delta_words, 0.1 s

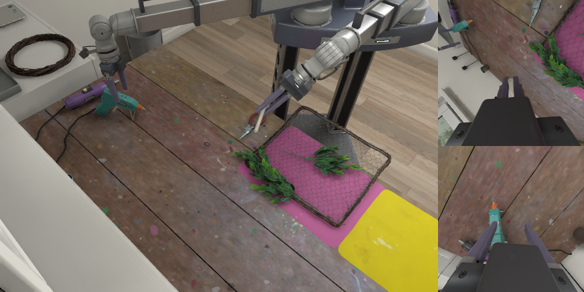R -336 810 925, 6 100 -6, -22 -5 -97, 62. L 128 737 761, -70 70 -18, 72 66 -24, 9. Camera 959, 0 76 65, 100 0 0

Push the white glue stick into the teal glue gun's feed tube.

R left 26 down 1 away 33 tipaway 2 ccw 8 tipleft 2 L right 0 close 9
